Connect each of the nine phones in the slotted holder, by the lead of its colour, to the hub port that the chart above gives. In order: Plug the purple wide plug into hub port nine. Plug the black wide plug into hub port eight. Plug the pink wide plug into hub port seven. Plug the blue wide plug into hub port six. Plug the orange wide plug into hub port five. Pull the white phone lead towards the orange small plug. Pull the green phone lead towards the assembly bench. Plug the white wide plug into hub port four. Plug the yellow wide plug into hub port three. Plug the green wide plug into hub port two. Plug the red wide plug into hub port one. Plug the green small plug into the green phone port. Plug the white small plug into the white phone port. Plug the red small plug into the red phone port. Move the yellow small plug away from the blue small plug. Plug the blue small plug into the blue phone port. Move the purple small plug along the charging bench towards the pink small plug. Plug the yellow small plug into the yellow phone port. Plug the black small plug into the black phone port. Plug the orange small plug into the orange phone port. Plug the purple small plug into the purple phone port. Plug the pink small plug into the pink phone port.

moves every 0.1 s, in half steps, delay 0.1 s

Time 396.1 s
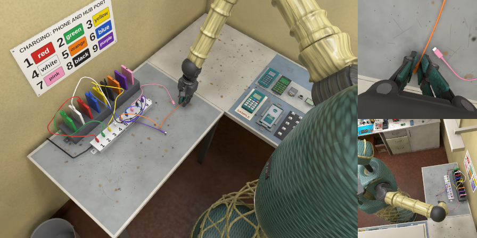C558 R527776449498600498421500561014e571609478

R500504498504500496500e507516507
R502502498502500498500e506510505
R500502498e502506502
R498502498e498502500
R498502498500500500493
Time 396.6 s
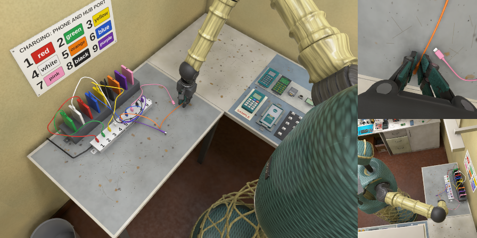C558 R527777449501600502421500561013e572611479

hold
hold
hold
hold
R502502500
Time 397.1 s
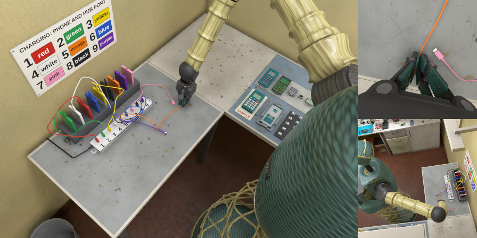C558 R527777449501600502421500561006e572612479

R502504500
R502506500
hold
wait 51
R500498504
R497484508
